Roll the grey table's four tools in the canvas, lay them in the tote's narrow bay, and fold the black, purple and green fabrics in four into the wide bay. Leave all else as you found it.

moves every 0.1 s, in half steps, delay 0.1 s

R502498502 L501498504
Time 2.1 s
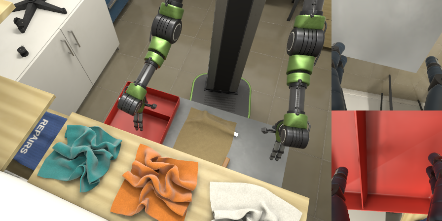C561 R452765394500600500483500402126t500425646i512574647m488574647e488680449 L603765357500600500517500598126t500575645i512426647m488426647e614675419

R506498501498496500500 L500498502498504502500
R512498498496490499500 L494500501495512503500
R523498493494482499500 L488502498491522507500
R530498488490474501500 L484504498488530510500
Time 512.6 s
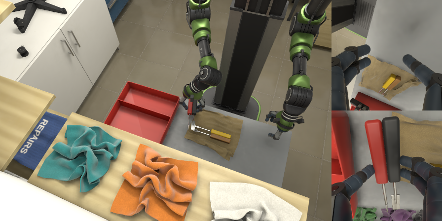C561 R513766403499599485599499489038t500473645i512528646m488528646e523701495 L602765376483596522494521402052t500535645i512466646m488466646e633699464

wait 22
R503500496498506500500
R504504488494514499500
R505508479490526499500
R506510471488532498500
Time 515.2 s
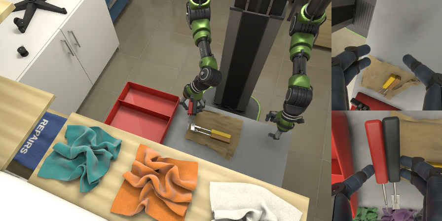C561 R514767402499599484599499486038t500473645i512528646m488528646e523701494 L602765376483596522494521402052t500535645i512466646m488466646e633699464

R507512467486536498500
R507510467486536498500
R509512467486538498500
R509510467486538498500
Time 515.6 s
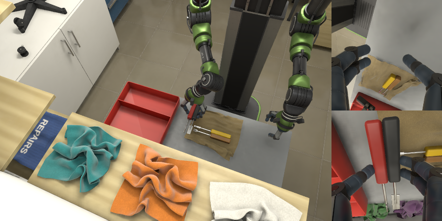C561 R514769397496597477594496466038t500473645i512528646m488528646e523702488 L602765376483596522494521402052t500535645i512466646m488466646e633699464

R511510467488538498500
R511510467488536496500
R515510470488536496500
R518508472491536495500m500483496
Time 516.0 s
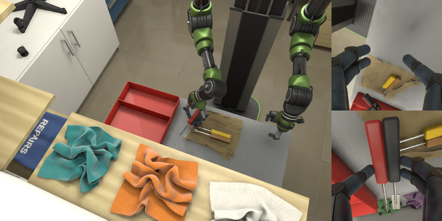C561 R516771390491595471583491446038t500473645i512528646m488528646e524702481 L602765376483596522494521402052t500535645i512466646m488466646e633699464

R522506473491538491500
R526504476492538489500
R528504476492536487500m500482495
R530504478494536487500
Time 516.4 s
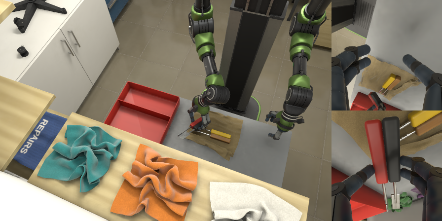C561 R519773385488594467568484429038t500473645i512528646m488528646e525702474 L602765376483596522494521402052t500535645i512466646m488466646e633699464

R532504476494536487500
R532502476494536487500
R532502478494536487500
R530502478494536487500
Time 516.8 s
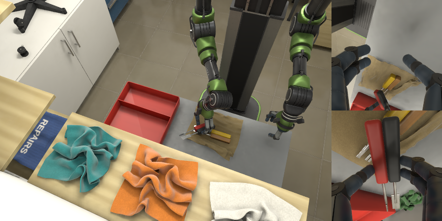C561 R525774380487593466549476416038t500473645i512528646m488528646e526702468 L602765376483596522494521402052t500535645i512466646m488466646e633699464

R531504482498538486500
R531502484500538486500
R532502491502536486500
R531502493504536486500
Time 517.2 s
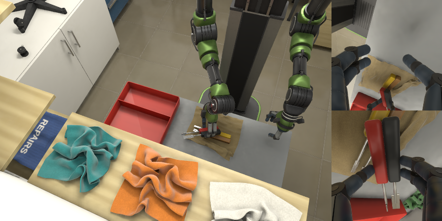C561 R530775376487594467526471408038t500473645i512528646m488528646e527701462 L602765376483596522494521402052t500535645i512466646m488466646e634699464

R531502495506536485500
R531502496508536485500
R531502498509534483500
R531502498511534483500
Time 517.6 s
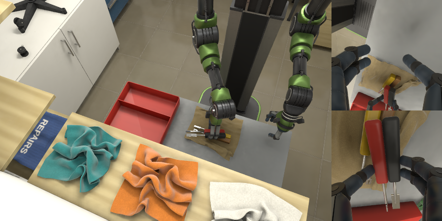C561 R536776375488596473503473404038t500473645i512528646m488528646e528700456 L602765376483596522494521402052t500535645i512466646m488466646e634699464

R528502500513534484500
R526502502515532484500
R523506505518530485500
R521508507522528487500
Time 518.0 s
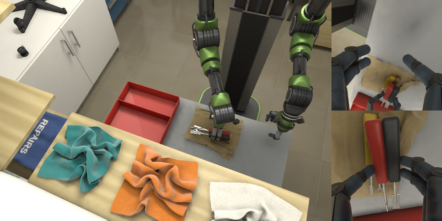C561 R541776375492598482480481404038t500473645i512528646m488528646e529698451 L602765376483596522494521402052t500535645i512466646m488466646e634699464

R515506508522522489500
R509504505515516492500
R505500505509508495500
hold
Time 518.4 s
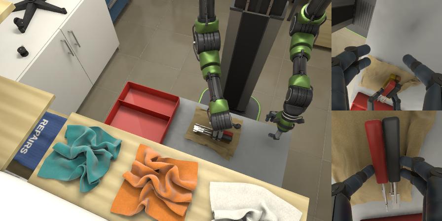C561 R544778376498600495465495406038t500473645i512528646m488528646e529696444 L602765376483596522494521402052t500535645i512466646m488466646e634699464

hold
R500498502
hold
hold
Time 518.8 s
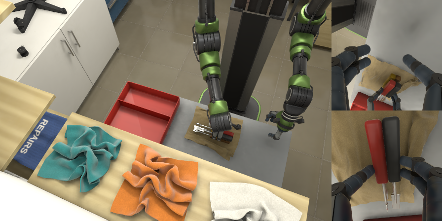C561 R545778376498600497464496407038t500473645i512528646m488528646e529695443 L602765376483596522494521402052t500535645i512466646m488466646e634699464

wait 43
R500500502500500498500
R500504502
R500506502502498498500
R500508502504498499500
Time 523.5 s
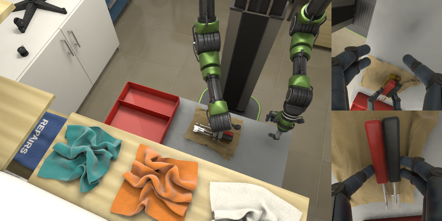C561 R545778376499600497464497407038t500473645i512528646m488528646e529695443 L602765376483596522494521402052t500535645i512466646m488466646e634699464

R500508502504496499500
R499508504
R499508504502498498500
R502508502
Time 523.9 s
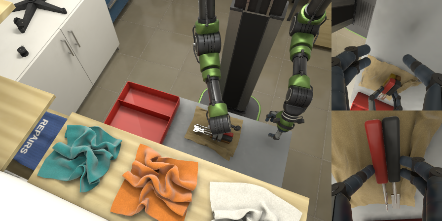C561 R545780376500600499466499406038t500473645i512528646m488528646e529694441 L602765376483596522494521402052t500535645i512466646m488466646e634699464

R500506502
R500504502
hold
hold
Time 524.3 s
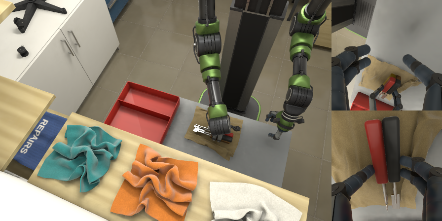C561 R545781376501600500466500406038t500473645i512528646m488528646e529694439 L602765376483596522494521402052t500535645i512466646m488466646e634699464

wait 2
Rt500517495i500485496m500485496
Rt500507499i500494499m500494499
Rt500499500i500501500m500501500
Rt500498500i500502500m500502500
Rt500497500i500503500m500503500
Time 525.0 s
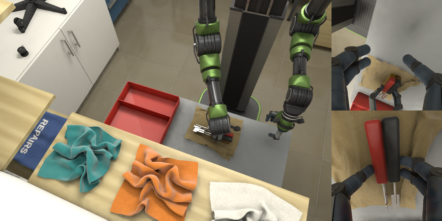C561 R545781376501600500466500406040t500471645i512528646m488528646e529694439 L602765376483596522494521402052t500535645i512466646m488466646e634699464

Rt500497500i500504500m500504500
Rt500495500i500505500m500505500
hold
hold
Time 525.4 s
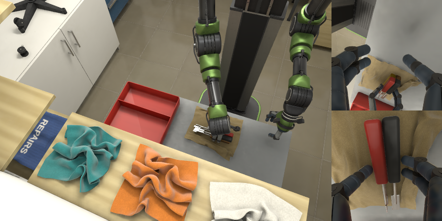C561 R545782376501600500466500406047t500468645i512532646m488532646e529694439 L602765376483596522494521402052t500535645i512466646m488466646e633699464

Rt500498500
hold
hold
R500494502498500502500
R500490502496500501500
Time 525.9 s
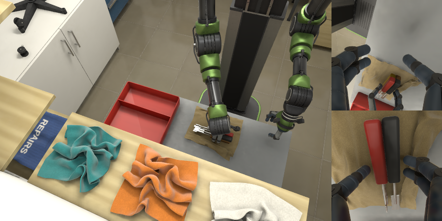C561 R545782376501600500466500406053t500464645i512535646m488535646e529694439 L602765376483596522494521402052t500535645i512466646m488466646e634699464

R502484502493500503500
R502480502492500503500
R501478504489500504500
R499478504489500504500
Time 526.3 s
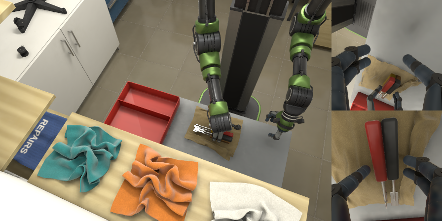C561 R545779376499600496466496406053t500464645i512535646m488535646e529695443 L602765376483596522494521402052t500535645i512466646m488466646e634699464

R499480504492500503500
R498486502493500503500
R500492502
R500496502
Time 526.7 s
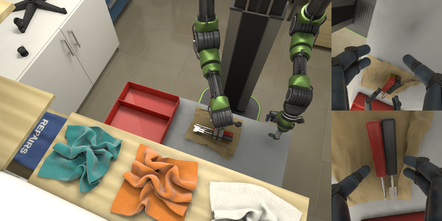C561 R545776376497600491466490406053t500464645i512535646m488535646e529697448 L602765376483596522494521402052t500535645i512466646m488466646e633699464

hold
hold
R494498501496492501500t500495500i500505500m500505500 L497500506t500504500i500496500m500495500
R488496502493484505500t500487500i500513500m500513500 L493500509t500513500i500487500m500487500
R481492503490476511500t500479500i500521500m500521500 L488500514500502500500t500521500i500480500m500479500
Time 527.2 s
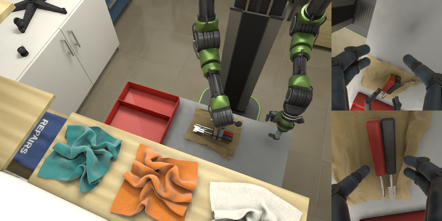C561 R544776376496599489468489406057t500462645i512537646m488537646e529697448 L601765376483596522494521402056t500537645i512464647m488464646e634699464

R475490504488470514500t500477500i500526500m500526500 L485500518500504500500t500525500i500475500m500474500
R473490506486464514500t500480500i500519500m500522500 L483500520500506498500t500520500i500480500m500477500
R471492506486462514500t500486500i500513500 L483500518t500514500i500485500m500486500
R471492508486462514500i500506500 L483500518500504498500
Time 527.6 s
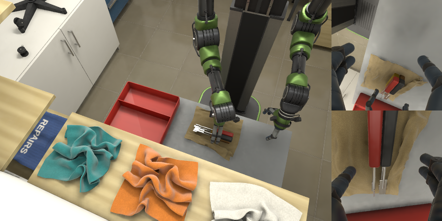C561 R540774376491598481488480403109t500437645i512562647m488564647e529699453 L599766379484596522492521403109t500563646i512438647m488437647e635698465

R471492508487462516500t500497500 L483500518500504498500
R470492512490462515500 L483500520500506498500
R472490512492460515500 L483500520
R471492516494460513500 L483502518500506500500
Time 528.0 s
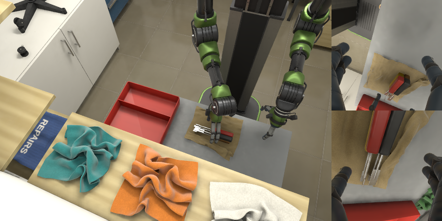C561 R535773378489595471513473405118t500432645i512567647m488567647e528700460 L596766382486596523490521403118t500568646i512433647m488433647e638698466

R473492518498460514500 L483502518500506500500
R474492522500460512500 L483500518500506498500
R474492524502460512500 L481500517500506498500
R476492525504458511500 L481500517502506498500
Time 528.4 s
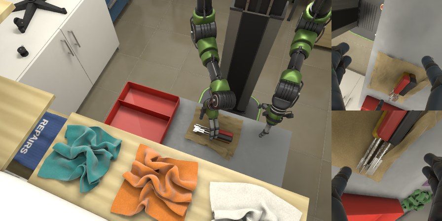C561 R530771381489594467539474412118t500432645i512567647m488567647e527702466 L593766385487596523487522403118t500568646i512433647m488433647e640698466

R476492527506458511500 L481502517
R476492527506460511500 L482500515502506498500
R476492527506460513500 L482500515500506498500
R480494525506460511500 L482500515500506498500
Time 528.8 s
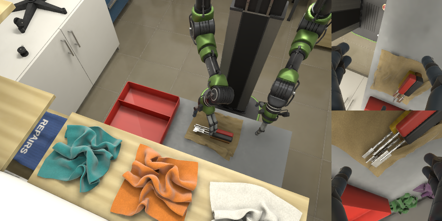C561 R526770385491595469561480424118t500432645i512567647m488567647e526702472 L590766387489596525483523404118t500568646i512433647m488433647e642698465

R484494526507460509500 L483502518500506500500
R488494527507460507500 L483502518502506500500
R490496527507458507500 L481502517502506498500
R494496527507458507500 L482500515502506498500
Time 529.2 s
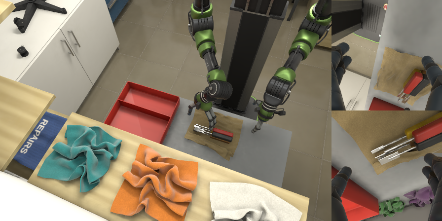C561 R523769389494596471579487441118t500432645i512567647m488567647e524703478 L587767390491596526480524405118t500568646i512433647m488433647e643698463

R496496528509458505500 L482502515502506498500
R500496528510460503500 L482502515502506498500
R502496527510460501500 L481502517500506498500
R506498527510460501500 L484502516500506498500
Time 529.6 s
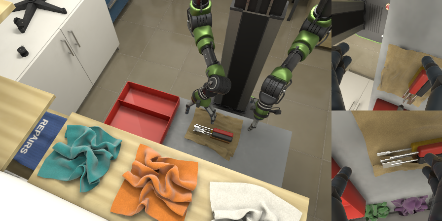C561 R522769394498597476592492463118t500432645i512567647m488567647e523702484 L583767393493596527477525406118t500568646i512433647m488433647e644698461

R508498527510458501500 L484504516500506500500
R508498527510458501500 L484506516502506500500
R506498525510460501500 L484506516502506498500
R504498517508474501500 L490502513
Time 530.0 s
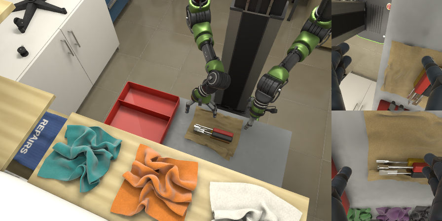C561 R524769399503598482599494487118t500432645i512567647m488567647e522702490 L580768395495596528474526407118t500568646i512433647m488433647e646698460

L495500507
hold
hold
R504498511502486500500 L495502507500502500500
R507498519506472501500 L488504512500504500500
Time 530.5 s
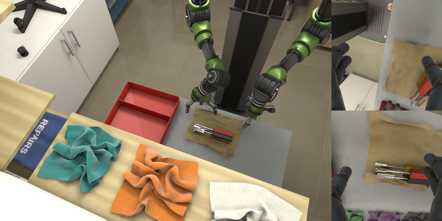C561 R524769400504599485600495495118t500432645i512567647m488567647e522702491 L579769396496596528473526408118t500568646i512433647m488433647e646699459

R508500525510460499500 L485506516
R508500525510458499500 L485506516502504498500
R508502525510458498500 L485508516502506498500
R511502524508458497500 L484508516502506498500
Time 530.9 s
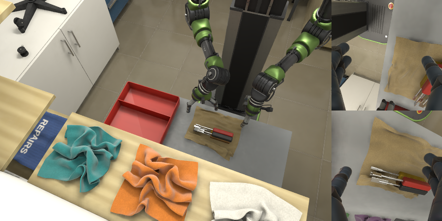C561 R526769404507599491599495515118t500432645i512567647m488567647e521701495 L577770399497596529471527408118t500568646i512433647m488433647e646699457

R511504524509458495500 L485508518500506498500
R513504524507458495500 L485506518500504498500
R511504522507460493500 L485506518502504498500
R513506522507460493500 L484508516502504498500
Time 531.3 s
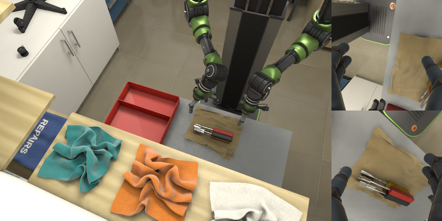C561 R528769408510599499591491540118t500432645i512567647m488567647e520700499 L575771402500596530468528409118t500568646i512433647m488433647e646699455

R513508520507460491500 L484510516502506498500
R513510520507460491500 L486510514
R513510520507460491500 L486510514502504500500
R515510520505458491500 L488512514502504500500
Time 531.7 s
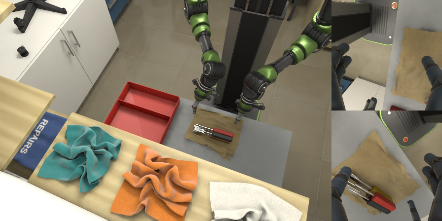C561 R530771412515599507578484561118t500432645i512567647m488567647e520700502 L572773404502595531466530411118t500568646i512433647m488433647e646700453

R515510518506458489500 L488516512502504498500
R513510518506460489500 L490518511502504498500
R513512518508460489500 L491518507502502498500
R515514520508460489500 L493520505
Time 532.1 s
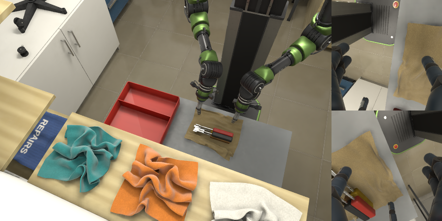C561 R533773415518597515559477577118t500432645i512567647m488567647e520699504 L570775406503595532464531412118t500568646i512433647m488433647e645700451

R515522518508460489500 L495522503502500498500
R514528516510464489500 L497522504
R508534511509474491500 L498518502502500500500
R505534507 L498514502502500500500
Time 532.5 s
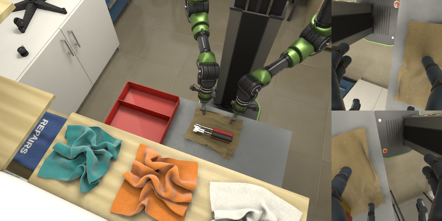C561 R535776419519595525537470588118t500432645i512567647m488567647e521699504 L569779407504594533464532413118t500568646i512433647m488433647e643701450

R502526502505496497500 L500510500
R502516502 L500508502
R500510500 L502508502
R500510502 L500508502
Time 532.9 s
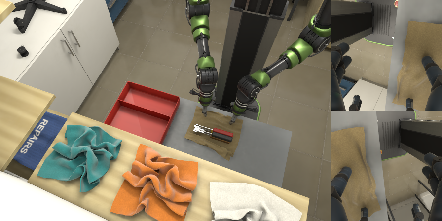C561 R536781419520593529531465589118t500432645i512567647m488567647e522700501 L568782407504594534464533413118t500568646i512433647m488433647e642701449

R500510502 L500510500
R502510502 L500510500
R502510500 L502510500
R500508500 L502508502
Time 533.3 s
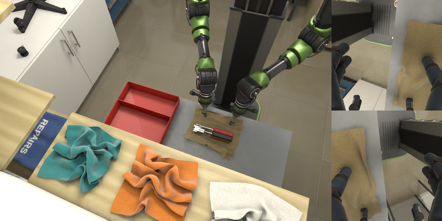C561 R536783419520593529531465589118t500432645i512567647m488567647e522700501 L568783407504594534464533413118t500568646i512433647m488433647e642701449

R500508502500500500500 Lt500501499
R502506502 L502508502
hold
hold
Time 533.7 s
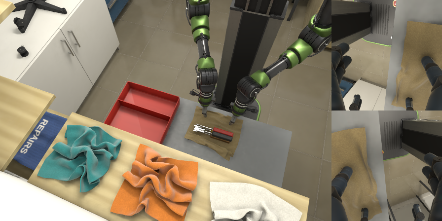C561 R536783419520594528531467589117t500433646i512567647m488567647e522700501 L568784407503594533464532412118t500568645i512433647m488433647e642701449

Rt500498500
Lt500502500
R501506504 L503506505
R503506508 L505506509
R504506513t500498499 L506506513
